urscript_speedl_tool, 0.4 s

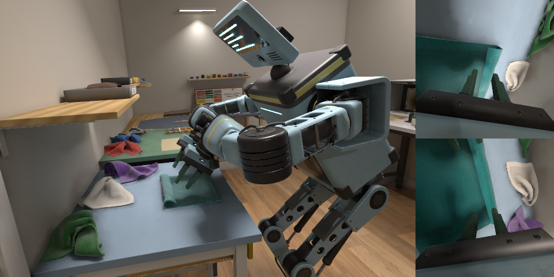R -128 342 889, -54 78 -33, -78 -60 -16, 31. L -100 342 748, -60 80 -1, -79 -60 -16, 32. Base. Camera 1162, -1 25 97, 100 5 0

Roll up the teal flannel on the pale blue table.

speedl(in_tool([0.002, 0.038, -0.014, 0.62, 0.00, 0.14]), a=5) # right
rq_move(173) # right
speedl(in_tool([-0.003, 0.040, -0.015, 0.64, 0.01, -0.07]), a=5) # left
rq_move(174) # left
set_base([0.000, 0.000, 0.000])
